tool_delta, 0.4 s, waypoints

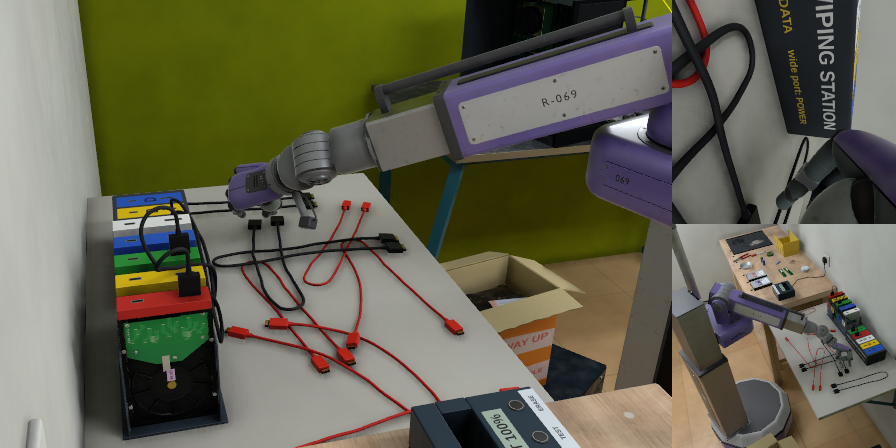R -134 568 1229, 0 69 73, -100 4 -4, 11, tips 15 26 122, 15 68 123, 6 37 87, -9 31 78, -18 32 70. Base. Camera 604, 1 43 90, 100 -2 0

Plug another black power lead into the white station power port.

R510502522500502500499t500500500i500499500m500500500r500500499l500500500 B500500500
